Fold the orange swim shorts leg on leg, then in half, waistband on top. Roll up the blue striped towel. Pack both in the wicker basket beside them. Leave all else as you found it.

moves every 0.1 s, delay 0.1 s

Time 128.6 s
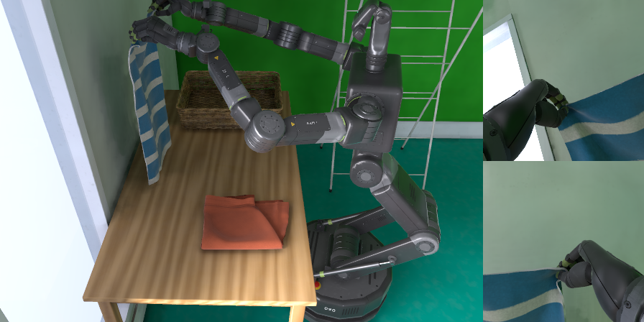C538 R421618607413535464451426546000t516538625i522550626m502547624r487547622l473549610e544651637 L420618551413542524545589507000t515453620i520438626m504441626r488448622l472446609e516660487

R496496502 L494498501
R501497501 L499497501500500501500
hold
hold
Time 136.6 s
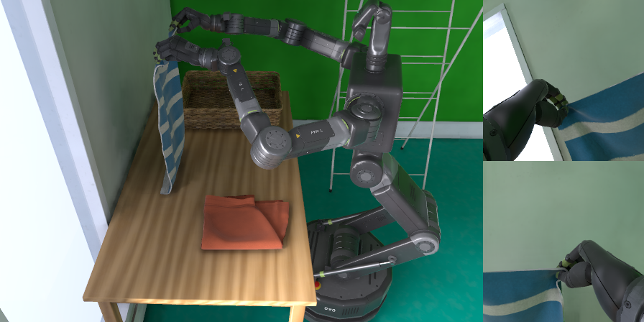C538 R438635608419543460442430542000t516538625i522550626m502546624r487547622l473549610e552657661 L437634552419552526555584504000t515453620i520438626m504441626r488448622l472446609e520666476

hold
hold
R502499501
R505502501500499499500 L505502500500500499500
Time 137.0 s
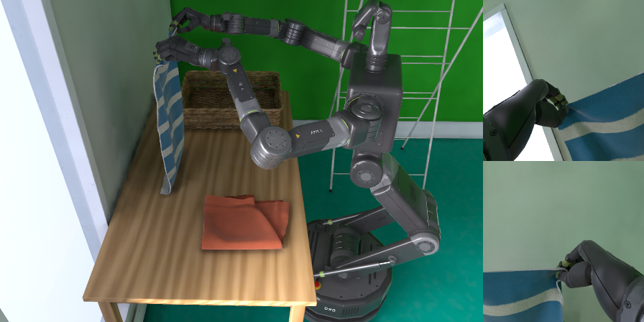C538 R438634608419543460442430542000t516538625i522550626m502546624r487547622l473549610e552657662 L437634552419552526555584504000t515453620i520438626m504441626r488448622l472446609e520666476

R509506501500498498500 L509505500499500498500
R513509501500498498500 L513508501499500498500
R514510501501498498500 L514510501499501497500
R515511501501498497500 L515512501500501496500
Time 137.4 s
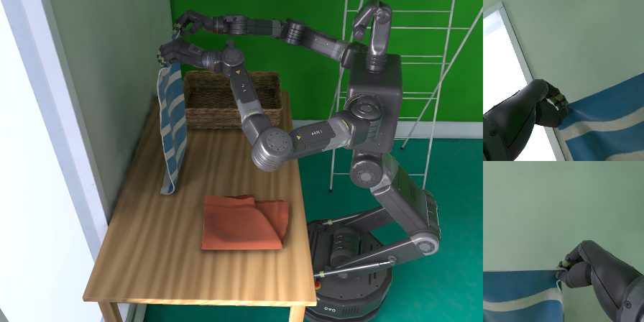C538 R441638608421545458439432540000t516538625i522550626m502546624r487547622l473549610e553657664 L440638552420554525557582503000t515453620i520438626m504441626r488448622l472446609e520667475

R517513501500498497500 L517512500500501496500
R518515501500498496500 L519514501499501496500
R519516501500497496500e511501515 L519515501498500496500
R520517501501497496500e511502515 L520517501499500495500
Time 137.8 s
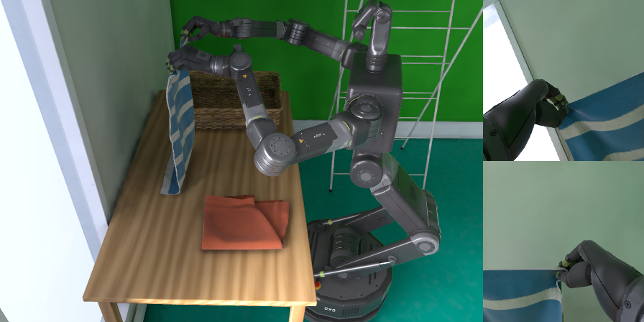C538 R448644608425549456435435538000t516538625i522550626m502546624r487547622l473549610e556660670 L447644551424559526562579502000t515453620i520438626m504441626r488448622l472446609e522669472

R521517502501497496500e511504515 L521517501499501495500e505501492
R522519501501497496500e512505515 L522518501499501494500
R522519501500496496500e512504514 L522518500499501494500
R523520501500496495500e512506514 L522520501499501494500
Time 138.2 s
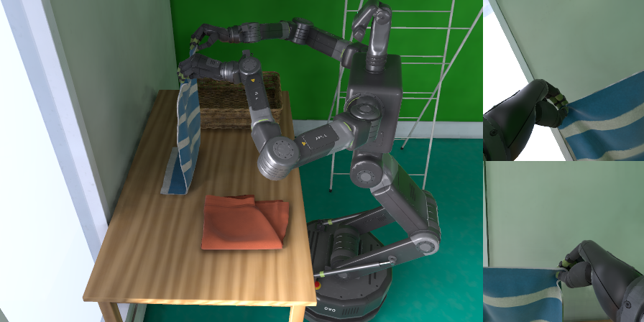C538 R455651609429553454430437535000t516538625i522550626m503546624r487547622l473549610e561661676 L454651551428564526566575501000t515453620i520438626m504441626r488448622l472446609e524669468

R522520501500496495500 L522520501499501495500
R521520501501497495500 L522520501498501495500
R521519501501497495500 L521519500498501494500
R522520501501497495500 L521520500499501494500
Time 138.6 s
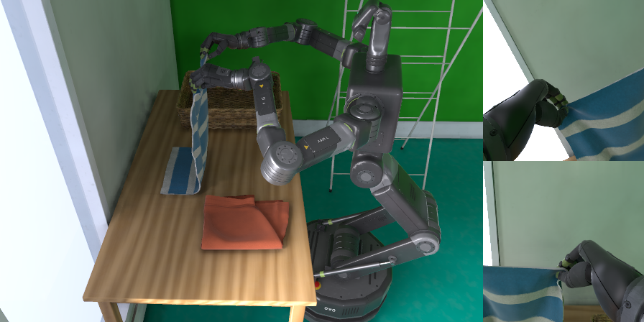C538 R465661609436559451424443531000t516538625i522550626m503546624r487547622l473549610e566664681 L464661552434571525573569498000t515453621i520438626m504442626r488448622l472446609e526671465

R521519501500497496500 L521519501499501495500
R519518501500497496500 L520518501499501495500
R518518500501497496500e511502509 L518517501499501495500
R517517500501497496500e511501509 L517516500499501495500
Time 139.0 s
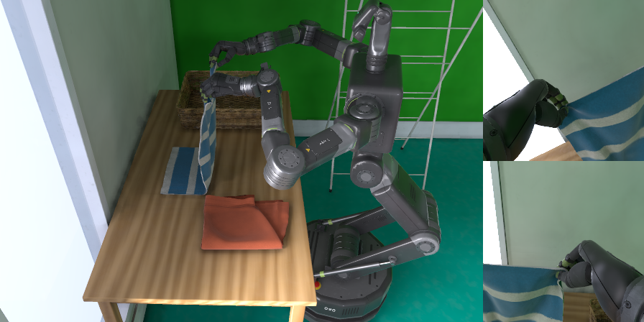C538 R472669609441562449420447528000t516538625i522550626m503546624r487547622l473549610e571667686 L471668552439575525577564496000t515453621i520438626m504442626r488448622l472446609e528673463

R516514500500497497500e510503508 L516515500499501496500
R515513501500497497500e509504507 L515514500499501497500
R513512501500498497500e508503506 L513512501499500497500
R512511501501498497500 L511510501499500497500
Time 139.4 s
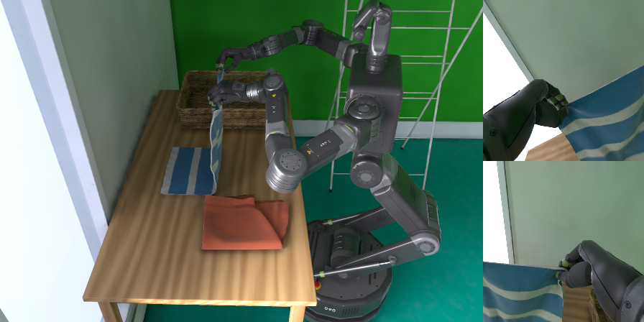C538 R480676609446566447416451524000t516538625i522550626m503546624r487547622l473549610e575668689 L478676552444579525581559495000t515453621i520438626m504442626r488448622l472446609e529675462

R509508500 L509508500500501497500
R506504500500499499500 L506505500
hold
hold
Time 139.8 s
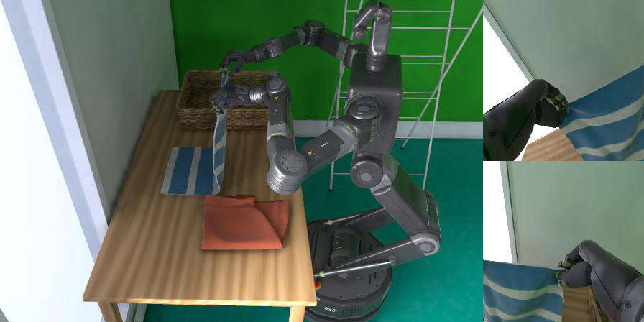C538 R483680609449567446415453523000t516538625i522550626m503546624r487547622l473549610e577669690 L481680552447581525582556494000t515453621i520438626m504442626r488448622l472446609e530676461

L501498500
hold
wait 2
R501499499 L501499499
hold
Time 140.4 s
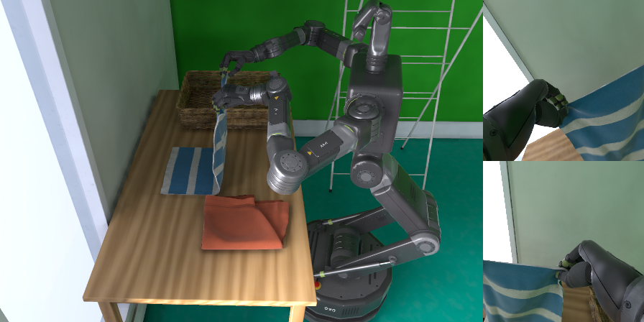C538 R482680609449567446415453522000t516538625i522550626m503546624r487547622l473549610e577669690 L481679552447581525582556494000t515453621i520438626m504442626r488448622l472446609e530676461

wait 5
L501499500
hold
R500499501 L500499501 B499500501
R499499503500501500500 L499499502 B498499502
R499499504 L497499504 B496498504
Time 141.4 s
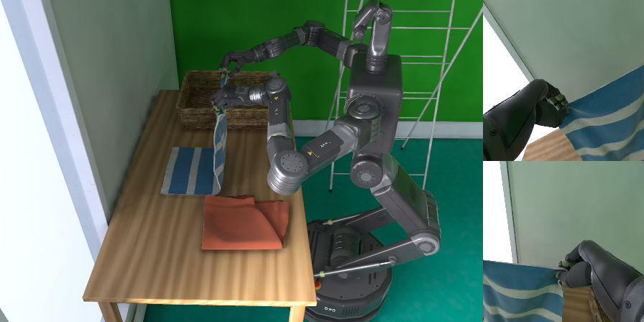C538 R482680608449567446415453522000t516538625i522550626m503546624r487547622l473549610e577669690 L481680551447581525582556494000t515453621i520438626m504442626r488448622l472446609e530676461

R498498506500501500500 L495498506500501500500 B495498506
R497498508500502500500 L493498507500502500500 B493498508
R496498508 L491498508500502500500 B492497510
R495499509500502500500 L490499509500503501500e496498505 B491496511
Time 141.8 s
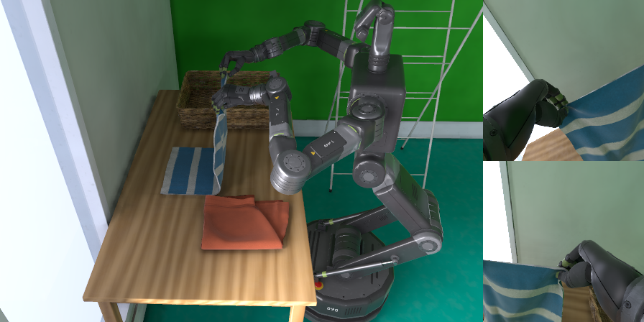C538 R482680609449567446414453523000t516538625i522550626m503546624r487547622l473549610e577669690 L481679551447581525583556494000t515453621i520438626m504442626r488448622l472446609e533676461

R493499511500503500500 L488499511500503501500 B489495513
R492499513500503501500 L486499513500503500500 B488495514
R493498513500503501500 L486498514500503500500 B488495515
R491499514500504500500 L484499514500503500500 B487495515
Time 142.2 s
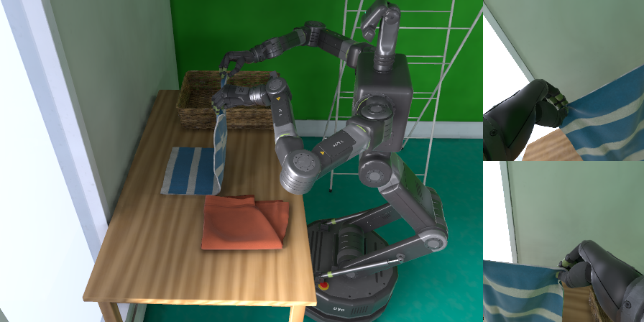C538 R482680608449567446415453522000t516538625i522550626m503546624r487547622l473549610e578669689 L481680551447581525583556494000t515453621i520438626m504442626r488448622l472446609e539676462

R490499514500504500500 L483499514500503500500 B486494517
R491498515500504500500 L484499514500504501500 B485494517
R491498516500504500500e501498501 L483498515500504501500 B485494518
R491498516500504500500e501497501 L483499516500504500500 B485494518
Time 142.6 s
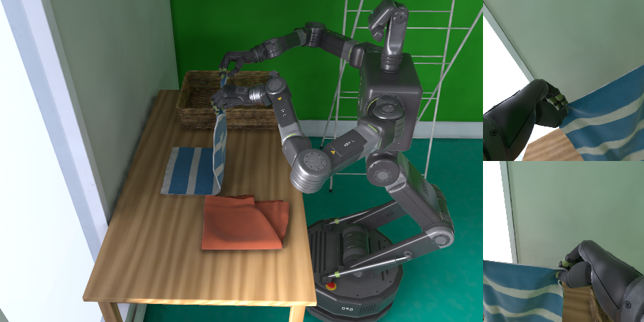C538 R482680608449567446415453523000t516538625i522550626m503546624r487547622l473549610e579670689 L481680551447581525583556494000t515453621i520438626m504442626r488448622l472446609e547677464

R490499515500504500500e501499501 L482498516500504500500 B485493518
R490499515500504500500e501499500 L482499515500504500500 B485493517
R490499516500503500500e501498500 L483499515500503501500 B486494517
R491499515500503501500 L485499514501503501500 B487495516
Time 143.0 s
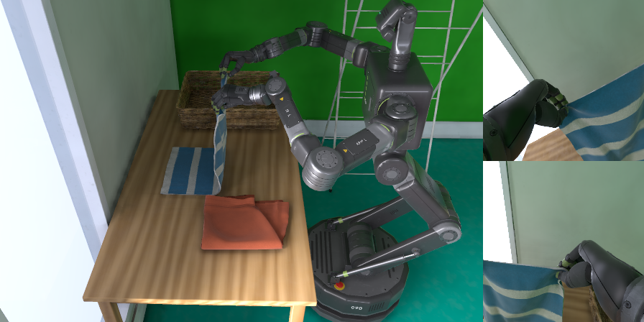C538 R482680608449567447414453523000t516538625i522550626m503546624r487547622l473549610e580669688 L481680551447581525583556493000t515453621i520438626m504442626r488448622l472446609e556677467

R491500513500503500500 L484500513501503500500 B487495516
R492499512500504500500 L484498511500503500500 B487495515
R493498511 L487497511500503501500 B488495514
R494499511500503500500 L490498511500503501500 B490495512
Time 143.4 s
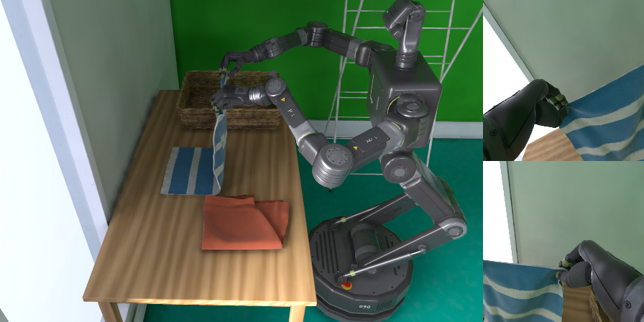C538 R482680608449567446414453522000t516538625i522550626m503546624r487547622l473549610e580669687 L481680551447581525583556494000t515453621i520438626m504442626r488448622l472446609e563677470

R495498509 L491499509500502500500 B491496510
R495499508500502500500 L491499508500502500500 B493497509
R496499506 L492499505 B494498508
R497499504500501501500 L495499504 B495498506
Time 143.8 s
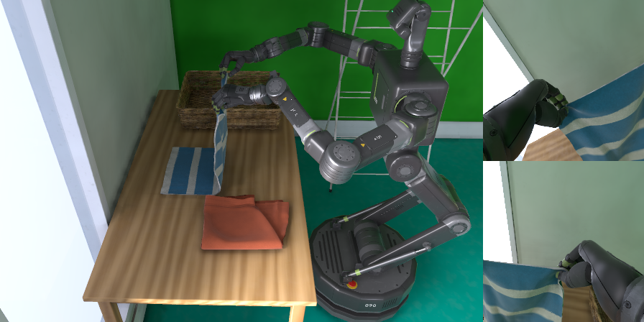C538 R482680609449567446414453522000t516538625i522550626m503546624r487547622l473549610e581669687 L481680552447581525583556494000t515453621i520438626m504442626r488448622l472446609e568677473

R499498502500501501500 L498499502500501500500 B497499503
R501498501500501500500 L500498501
hold
L500499499
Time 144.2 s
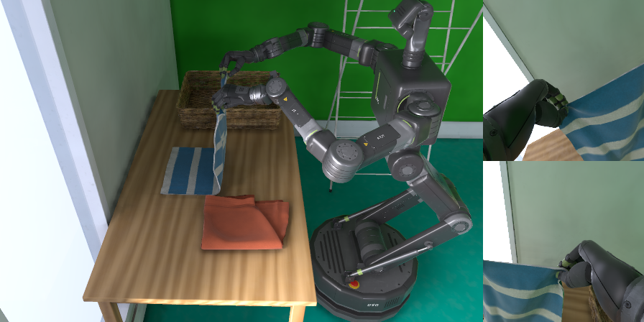C538 R482680609449567446415453523000t516538625i522550626m503546624r487547622l473549610e581669687 L481679552447581525583556494000t515453621i520438626m504442626r488448622l472446609e569677474

hold
hold
hold
R501498500
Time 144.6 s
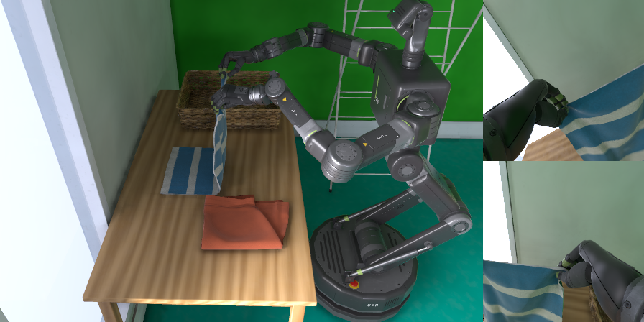C538 R482680609449567446415453523000t516538625i522550626m503546624r487547622l473549610e581669687 L481680552447581525583556493000t515453621i520438626m504442626r488448622l472446609e569677474

hold
hold
hold
hold
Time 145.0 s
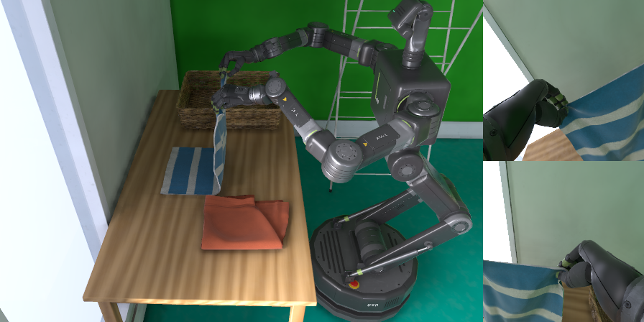C538 R482680609449567446415453523000t516538625i522550626m503546624r487547622l473549610e581669687 L481680552447581525583556494000t515453621i520438626m504442626r488448622l472446609e569677474

hold
hold
hold
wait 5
R505502500 L505502499
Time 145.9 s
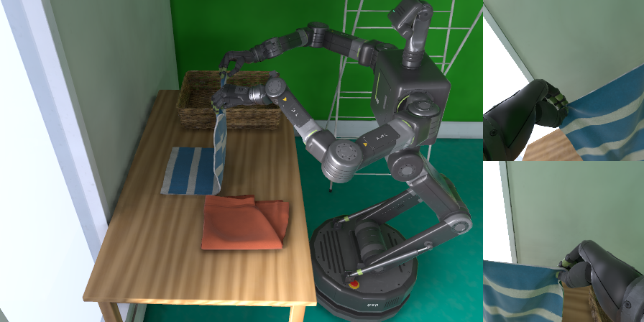C538 R482680609449567446415453523000t516538625i522550626m503546624r487547622l473549610e581669687 L481680552447581525583556494000t515453621i520438626m504442626r488448622l472446609e569677474

R509505499 L509505499
R511508499 L511508499
R512509499 L512509500
R513510500501499499500 L513510500500500499500
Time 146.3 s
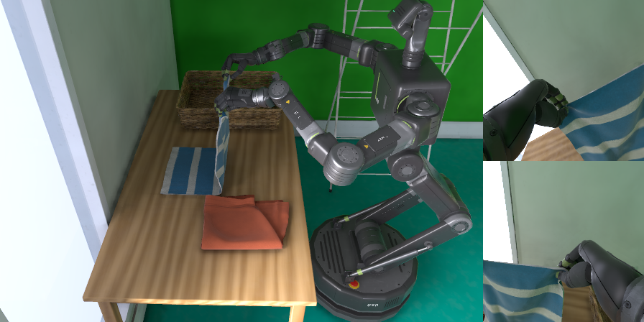C538 R485683608449567447415453523000t516538625i522550626m503546624r487547622l473549610e582671688 L484682551447581525583556494000t515453621i520438626m504442626r488448622l472446609e570678473

R515511499 L515511499
R516513499 L516513499499500499500
R517513499501499499500 L517513499
R517514499 L518514499499501499500
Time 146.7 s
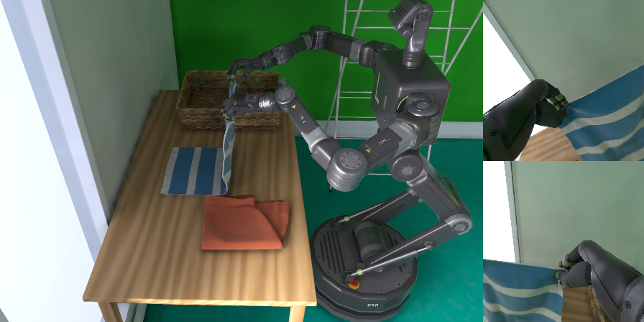C538 R490687608450568447414454522000t516538625i522550626m503546624r487547622l473549610e585674690 L489687551448582524583555494000t515453621i520438626m504442626r488448622l472446609e572681470

R518515499501499499500 L518515499500501498500
R519516499501499498500 L518516499499500498500
R520516499501498498500e508503507 L519517499499500498500e507504493
R521517499501498498500e509503507 L521518499499500498500
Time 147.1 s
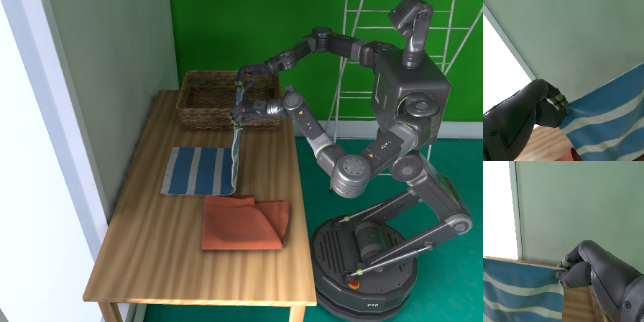C538 R498695608452570447413455520000t516538625i522550626m503546624r487547622l473549610e588677693 L497694551449583524584553492000t515454621i520438626m504442626r488448622l472446609e575685467

R521518499501498498500e508505505 L521518499499500497500
R522519499502498498500e509507506 L522518500499501497500
R522519499502498498500e509506506 L522519500499501497500
R522520499502498497500 L523521500498500497500
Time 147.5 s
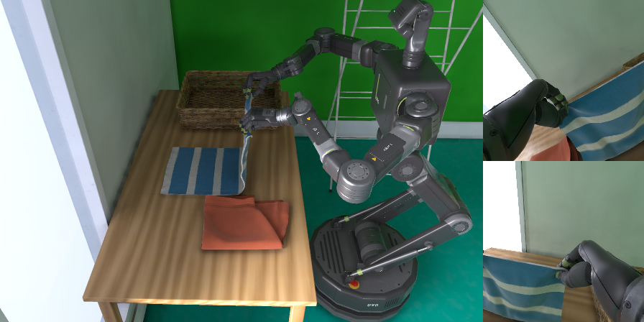C538 R506702608455572447411457517000t516538625i522550626m503546624r487547622l473549610e592679696 L505701551452585523586551491000t515454621i520438626m504442626r488448622l472446609e578687464

R522521499501498497500 L522520499498500497500
R523520499501498497500 L522520499498500497500
R523520499502498497500 L523521500498500497500
R523521500502498497500 L524522500498500496500
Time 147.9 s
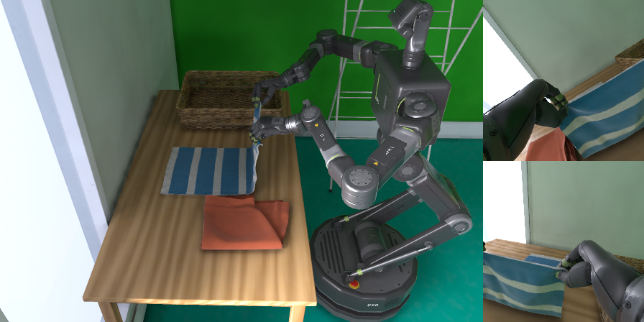C538 R516712607460575448409461513000t516538625i522550626m503546624r487547622l473549610e596682698 L515711550456588520588546490000t515454621i520438626m504442626r488448622l472446609e581691462

R523522500502498496500 L523521500498500495500
R523521500502497496500 L523520500497500495500
R523521499503497496500 L523521500496500495500e502505501
R523520499503497495500 L522521500496499495500e501505501
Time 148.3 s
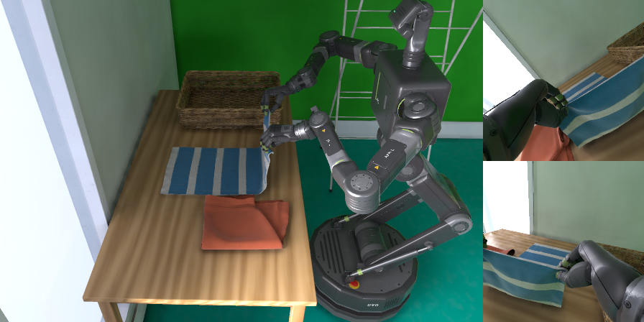C538 R526721607466579449407465509000t516538625i522551626m503546624r487547622l473549610e600685700 L525721550462591517591540488000t515454621i520438626m504442626r488448622l472446609e583694462

R522521499502497495500 L521521500497499495500e502506501
R520520499502497495500 L520519500497500494500e501507502
R519518499503497495500 L519518500497500494500e500506502
R518517499503497494500 L519518500497500494500
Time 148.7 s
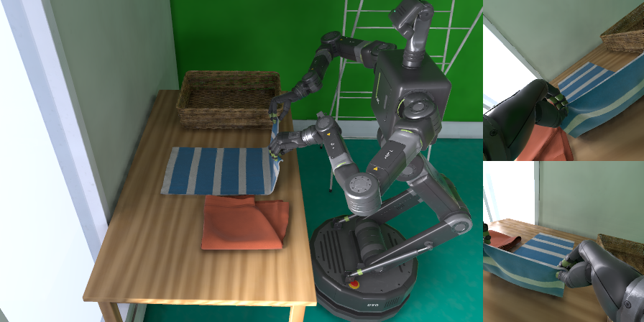C538 R535730607473583450404471504000t516538625i522551626m503546624r487547622l473549610e603687701 L533730550469594512594533487000t515454621i520439626m504442626r488448622l472446609e584697462

R517516499503497494500e501497501 L517516500497500494500
R515515500503496494500 L515515500496500493500
R514513500503496494500 L514514500496500493500
R513513500503497493500 L513514500497500493500
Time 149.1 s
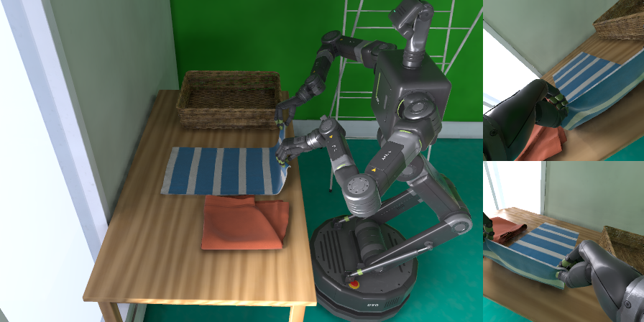C538 R542737607483586453402480498000t516539625i522551626m503546624r487547622l473549610e604686702 L540737550478597508596523486000t515454621i520439626m504442626r488448622l472446609e584699463

R511512499503497493500 L512512500497500492500
R510510499503496493500 L510511500497500492500
R509509499503496494500 L509510500498501492500
R508508499503497494500 L509509500498501493500
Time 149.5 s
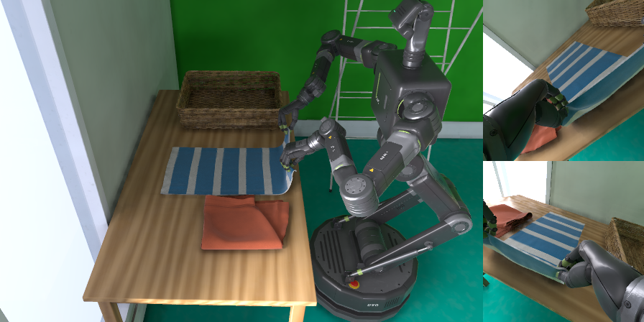C538 R546742607492589456401488494000t516539625i522551626m503546624r487547622l473549610e603686702 L545742550487599504598513485000t515454621i520439626m504442626r488448622l472446609e583701465

R508508499502497494500 L508507500498500493500
R507507499502497494500 L507507500498500494500
R506506499502497495500 L505506500498500495500
L504503500499500496500
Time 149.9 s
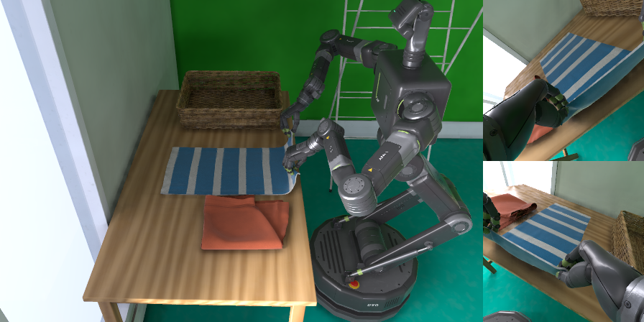C538 R550746607503591459401498489000t516539625i522551626m503546624r487547622l473549610e602685701 L549746550498600501599502484000t515454621i520439626m504442626r488448622l472446609e582702466

R501500499501500499500
L501499499500500500500
L500499499t504478489
R501499500
